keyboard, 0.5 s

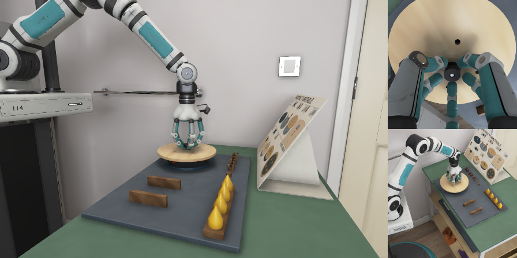R -24 203 755, 0 100 0, -27 0 -96, 36, tips 0 -26 146, 25 -8 146, 15 21 147, -15 21 146, -25 -8 146. Base. Camera 288, 0 19 98, 100 0 0

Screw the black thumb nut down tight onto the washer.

> a1 q58 x1
